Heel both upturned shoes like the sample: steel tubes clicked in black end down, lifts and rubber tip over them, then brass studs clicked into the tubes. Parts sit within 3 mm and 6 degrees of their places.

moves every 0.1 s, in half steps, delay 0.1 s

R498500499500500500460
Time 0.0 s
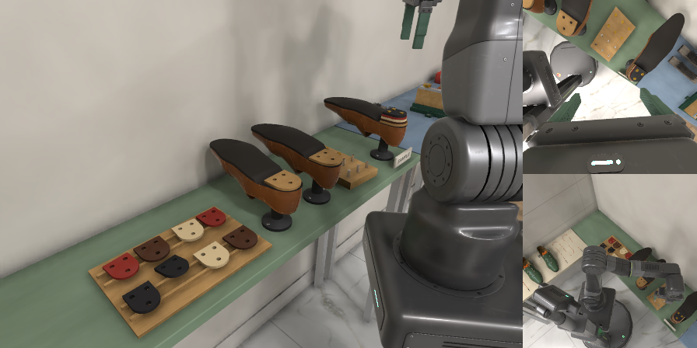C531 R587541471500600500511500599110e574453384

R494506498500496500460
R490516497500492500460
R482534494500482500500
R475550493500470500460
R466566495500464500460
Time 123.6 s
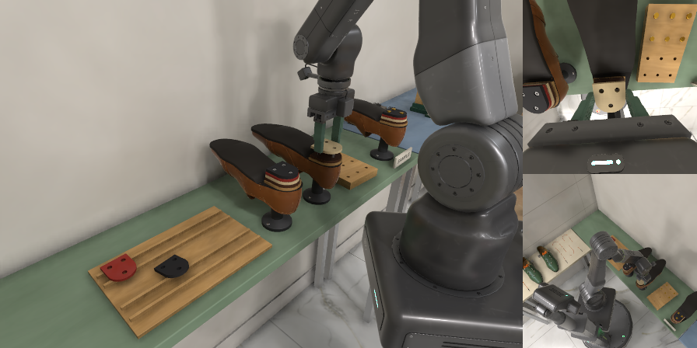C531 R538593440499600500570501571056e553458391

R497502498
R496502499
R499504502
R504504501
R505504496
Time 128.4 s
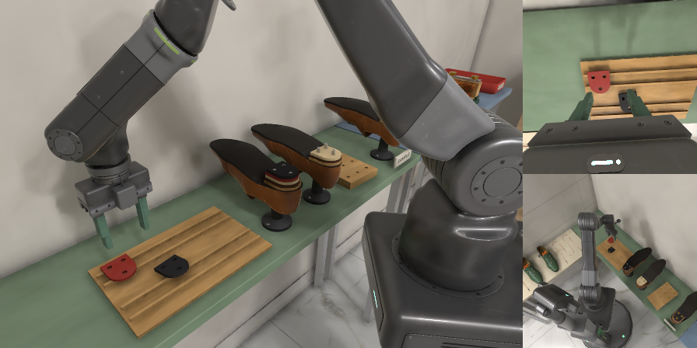C531 R436611377500600500569500573062e498482361

R479548489
R492536497
R500522500
R503510500
hold
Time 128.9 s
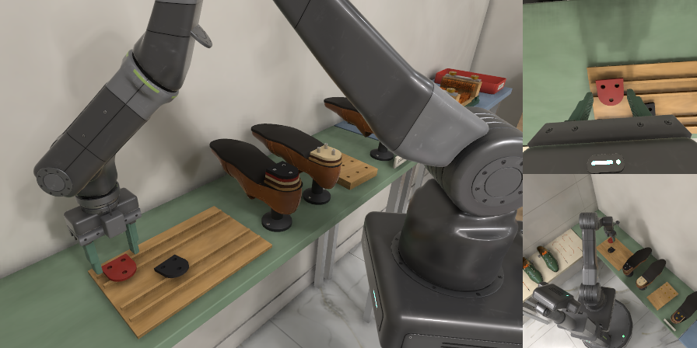C531 R432621375500600500569500573062e490492359

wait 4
R503498502
hold
hold
hold
R503510500
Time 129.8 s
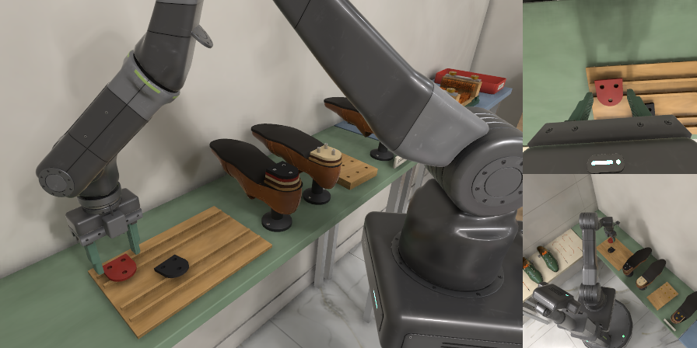C531 R432621375500600500569500573062e490492359

R500522500500498500500
R500524500
R500516500500500500500
hold
hold
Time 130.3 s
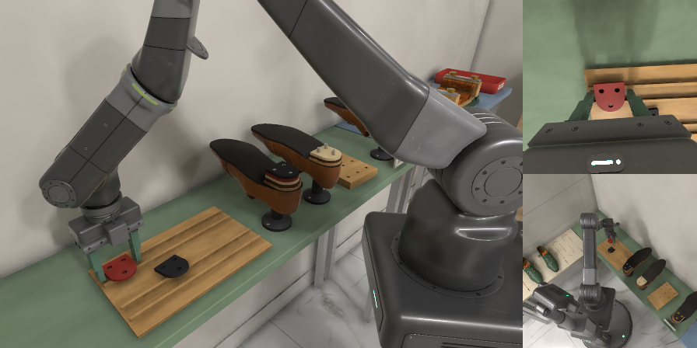C531 R432626375500600500568500573062e488495359

R503498500
hold
R502500501500500500460
R502500501500500500460
R503498500500500500460
hold
R503498500500500500460
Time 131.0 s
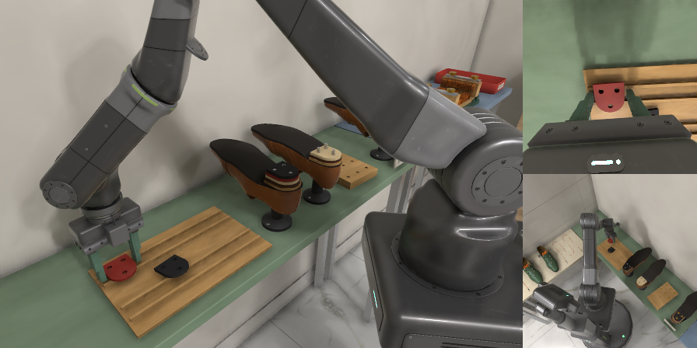C531 R432626375500600500568500573054e488495359

R500498500500500500490
R500496500500500500490
R502486501500500500490
R504472501
R511454506
R521442511
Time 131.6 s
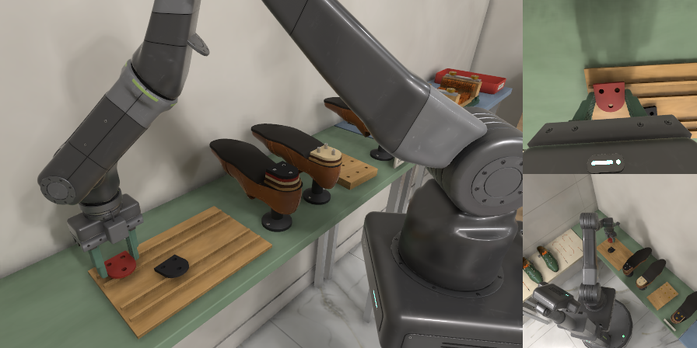C531 R432624375500600500568500573053e489493359

R539434522
R556434532
R570438543
R578446547
R581452549500502500500
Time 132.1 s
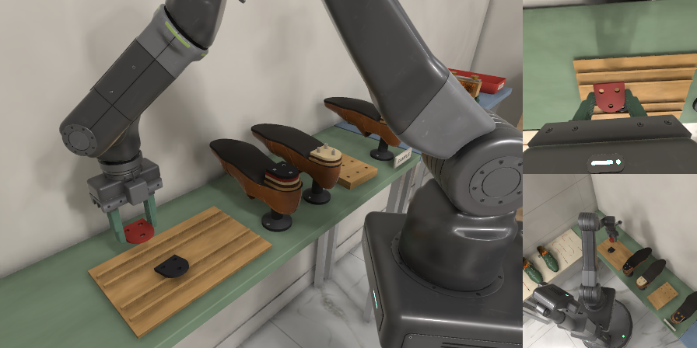C531 R444607382500600500568500573053e502479363

R584456549
R585460550
R587464551
R587466551
R587468551
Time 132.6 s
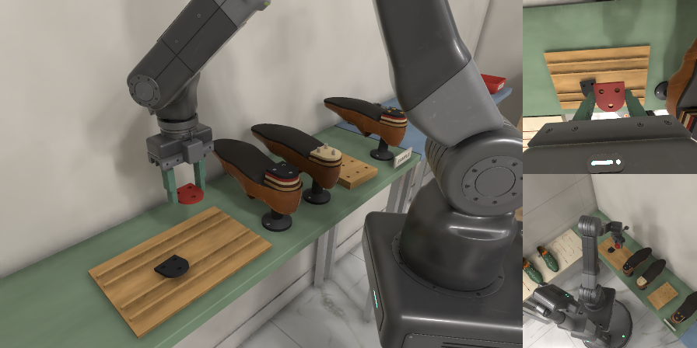C531 R466596396499600500569501572053e520466370

R588472552
R588474552
R590476551
R590478551
R590480554501502498500
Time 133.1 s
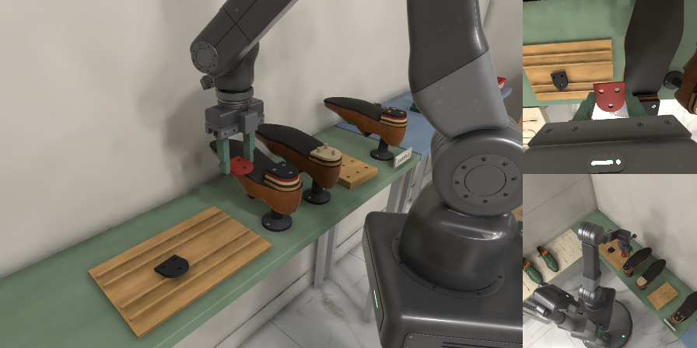C531 R490589411499600500569501572053e537459375

R590482554
R590484554
R590488554
R590492554
R588496552
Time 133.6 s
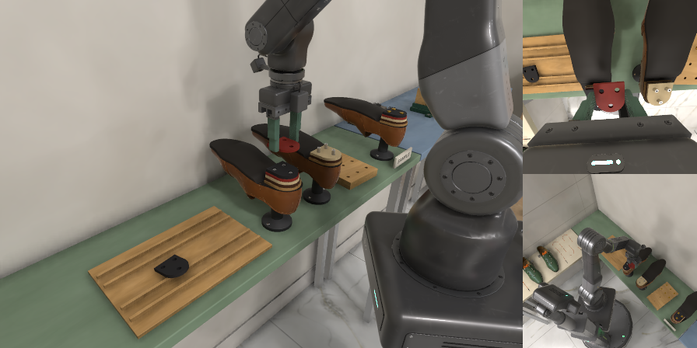C531 R514584426500600500570501572053e550455378

R584504552
R575512547
R560520536
R542528524500502500500
R522530514
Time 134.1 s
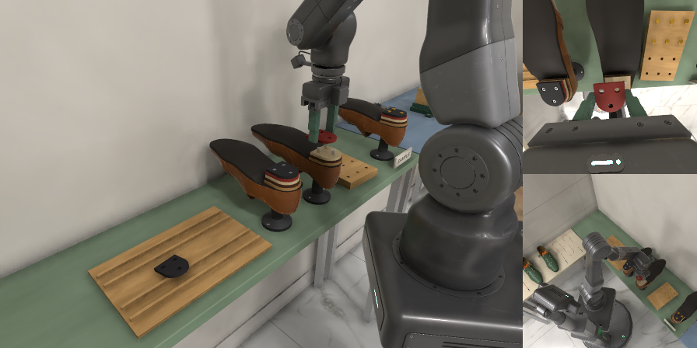C531 R535587438500600500570500572053e556455385

R506526505
R500514500
hold
R500498497
hold
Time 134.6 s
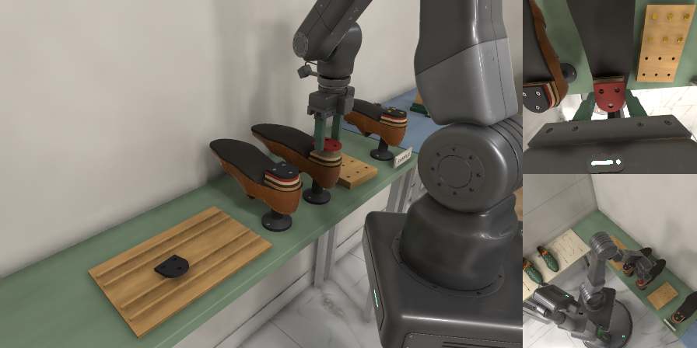C531 R538592441500600500570501571053e553457390

hold
hold
R500498497
R498498496
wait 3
R501502498
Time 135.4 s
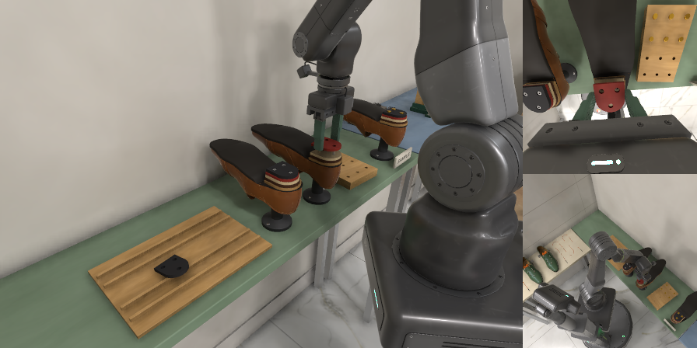C531 R538592440500600500570501571053e553457390

R501506498501500498500
R502508497
R502506494
hold
R497502498
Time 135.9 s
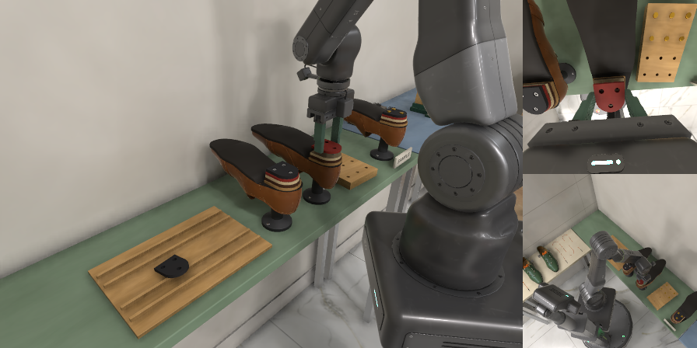C531 R538593440500600500570500571053e553458391

R496502499
R499502502
R503502502
R504502498
R502502494
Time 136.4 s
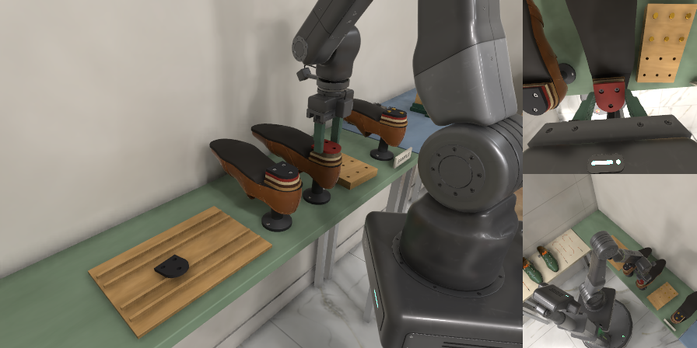C531 R538594440500600500570500571053e552458392

R501502496
R500506497
R500506497
R500506497
R501504498
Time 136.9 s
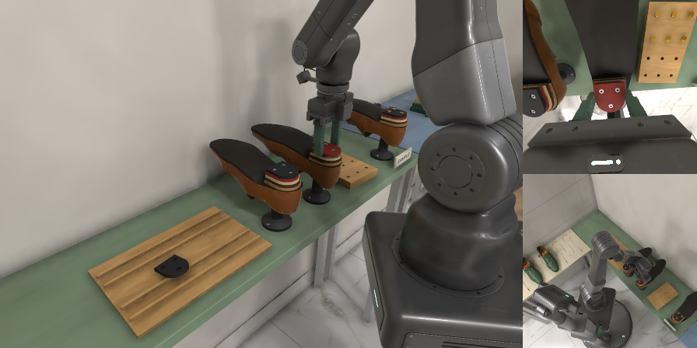C531 R538595440500600500570500571053e552458392

R501504498
hold
hold
R500500497500500500510
R500500497500500500506
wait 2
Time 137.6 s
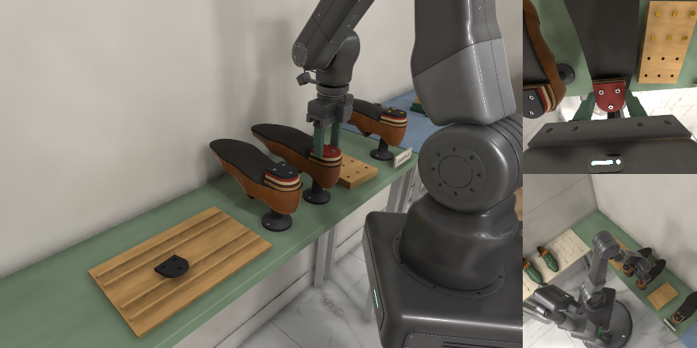C531 R538596440500600500570500571053e551459393

hold
hold
hold
R501488498
R500474497
R487466487
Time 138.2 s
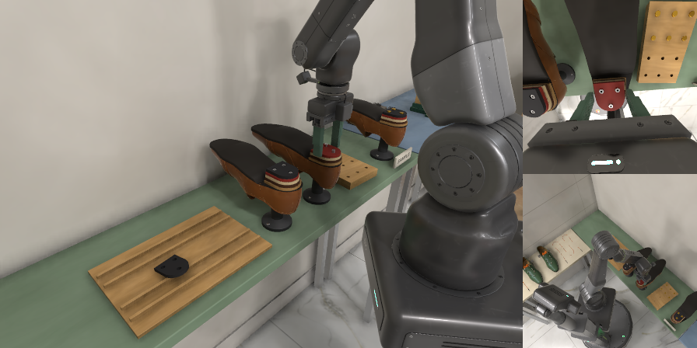C531 R538595440500600500570500571059e551458393

R468466473498498499500
R446472456497498498500
R428480445497498498500
R417486437497496498500
R415492433497496498500
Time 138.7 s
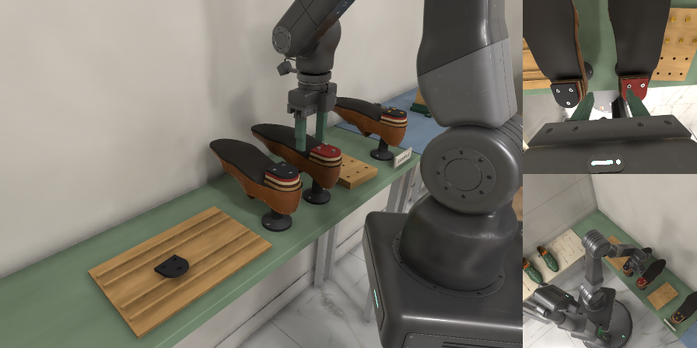C531 R525587430502600498569500572059e552456383

R414496432496498499500
R414500432496498499500
R414506432494498498500
R414510434494496498500
R414512434
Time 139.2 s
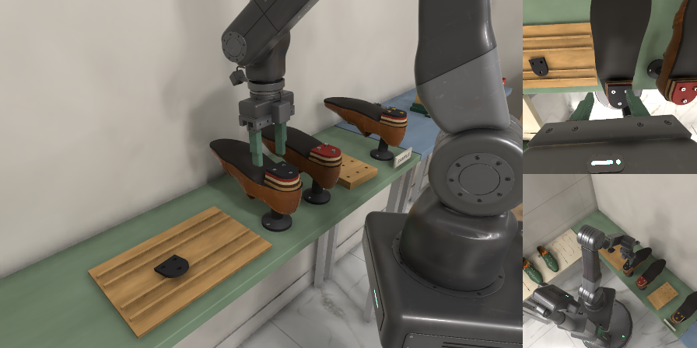C531 R502587412505600495567500574059e543457376

R414516434497498498500
R415520433497498498500
R416526436496496499500
R419532438496496499500
R421538439494498498500
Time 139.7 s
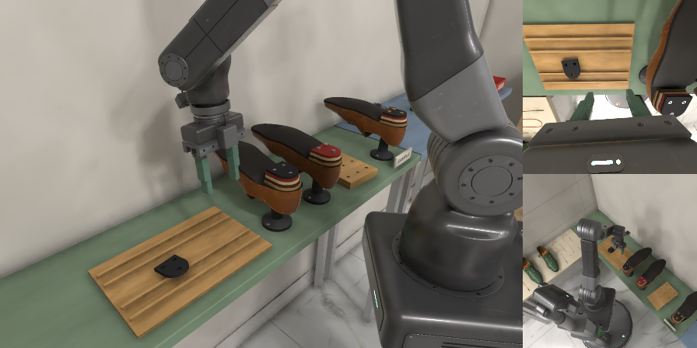C531 R479593394508599493565501576059e528462371

R424548442494498498500
R428558445496498499500
R441566452497496498500
R455572463
R470570477496498499500
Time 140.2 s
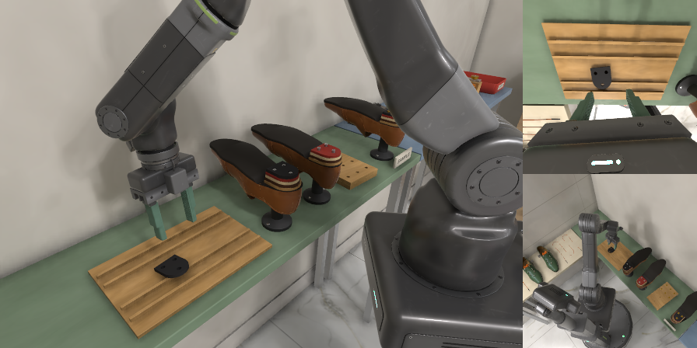C531 R460608379511599489563501578059e507475366

R485562486496498499500
R495548496
R501532498
R503516500
R503504500500498500500
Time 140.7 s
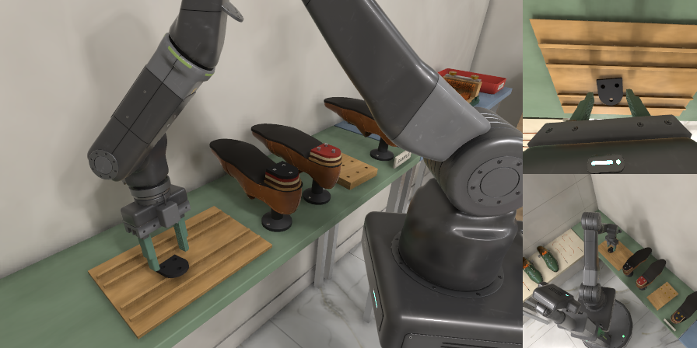C531 R457622377512598488562502578059e496485365

hold
hold
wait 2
R503498502
hold
hold
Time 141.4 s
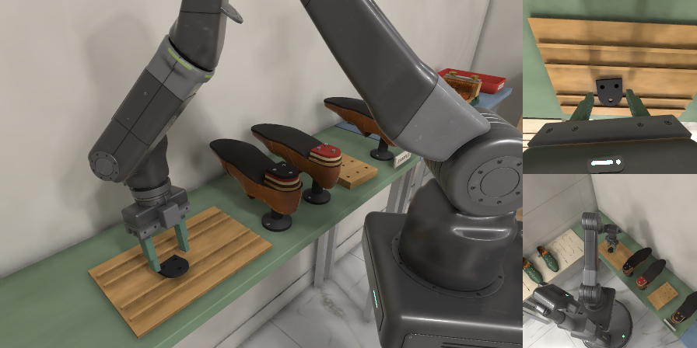C531 R457622377512598488561502579059e495486365

hold
R504512498498502499500
R506522495
R504524495
R502516497
hold
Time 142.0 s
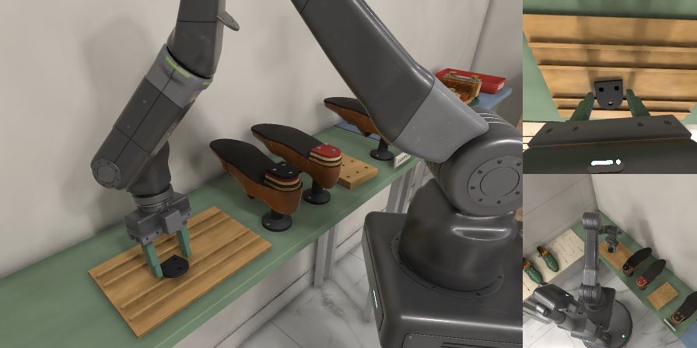C531 R457626376513598487562502578059e493488365

R502502501
R502500501
hold
R503498500500500500460
R503498500500500500460
R501498498500500500460
hold
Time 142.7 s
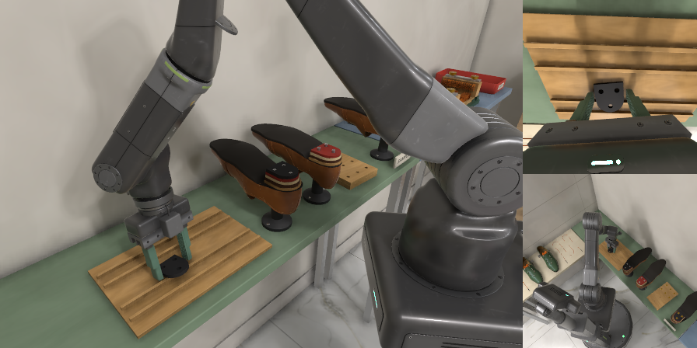C531 R457627377513598487562502578059e492489365

R502500501500500500460
R502500501500500500490
R502496501500500500490
R503486500500500500490
R503470500
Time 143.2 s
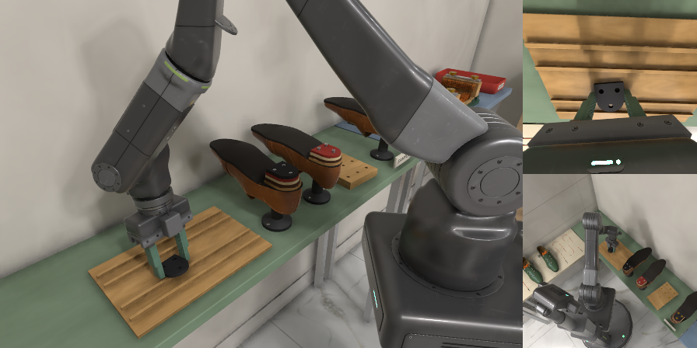C531 R457627377513598487562502578050e492489365

R506452502502502501500
R511436508
R525424519502502504500
R541418532502502504500
R556422542503502502500
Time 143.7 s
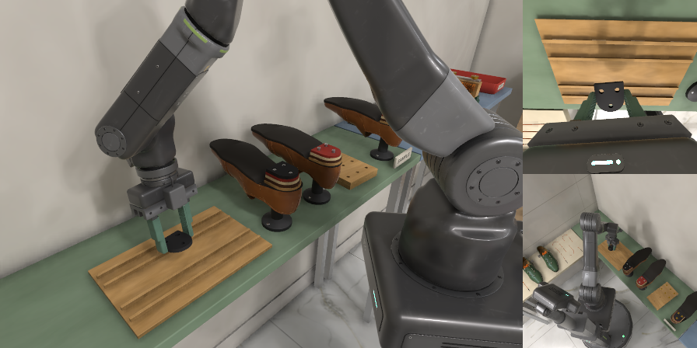C531 R461611380511599488563503577050e502479366

R567432551503504502500
R573444556503504502500
R578452559503502502500
R579458561506502502500
R581464562506502502500
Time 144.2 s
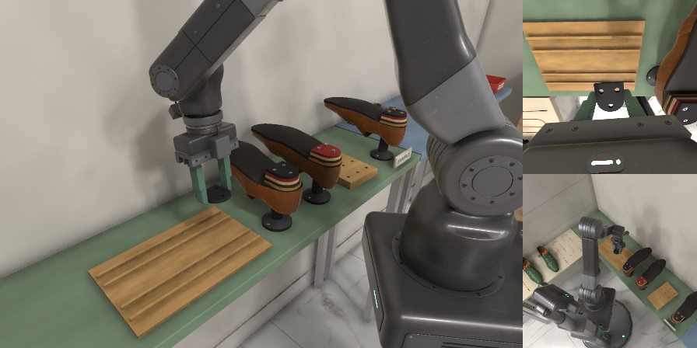C531 R480595395508599490565502576050e523465371

R584470562503502502500
R586476566503502502500
R586480566504504501500
R587482564504504501500
R587486564505502504500
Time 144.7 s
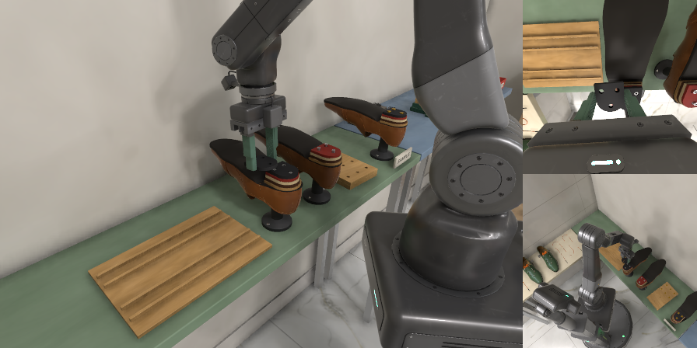C531 R502588412505600493567502574050e540458376

R586490566505502504500
R585494567504502501500
R583498566504502501500
R581502562504502501500
R576506558506504502500
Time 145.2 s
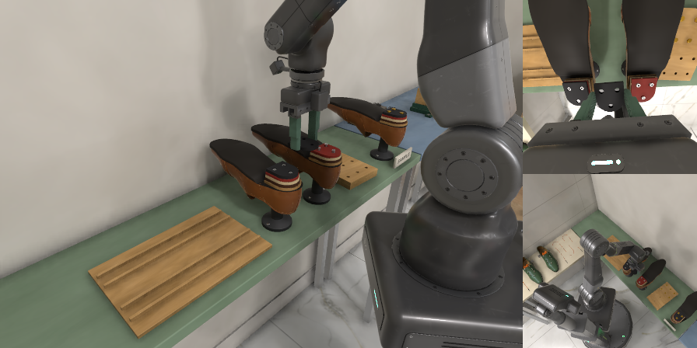C531 R525586430502600496569502573050e552455381

R562514547
R548520536504502501500
R526522522
R510522507
R500514500502500501500
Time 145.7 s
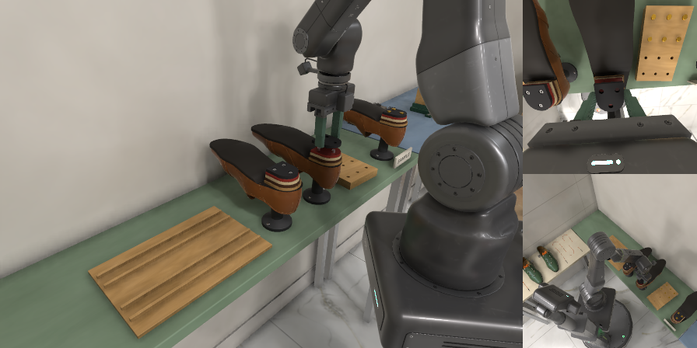C531 R538591441500600500570500571050e554457389

R498504499
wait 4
R500498497
hold
hold
R500500497
hold
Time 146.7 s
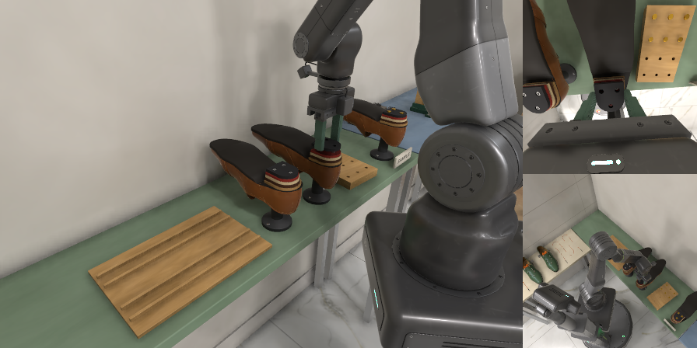C531 R538592440499600500570500571050e553457390

hold
R500500497
R500504497498502499500
R501506496
R502504497
R501502496
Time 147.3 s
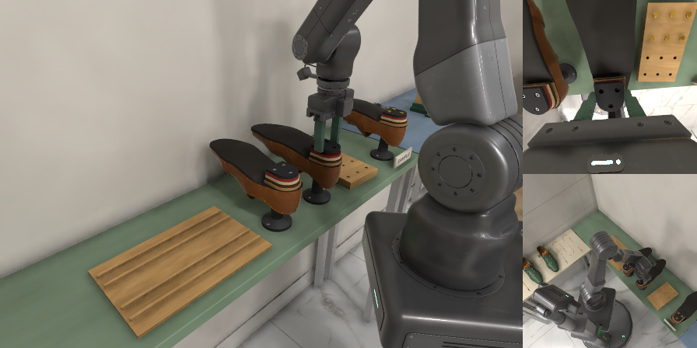C531 R538593440500600499571501570050e553458391

R497500498
R497500500
R500500503
R503500500
R504498495
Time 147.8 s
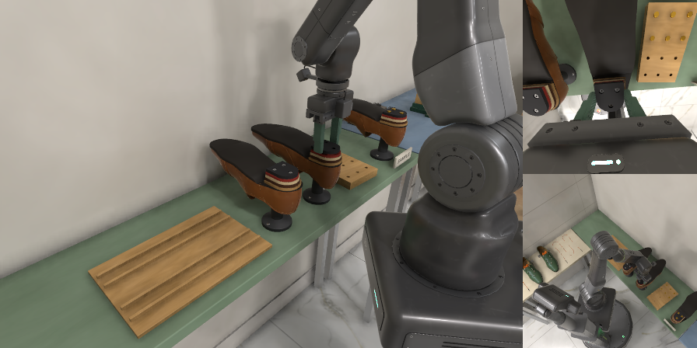C531 R538594441500600499571501570050e552458392

R502500494
R500504497
R498504499
hold
hold
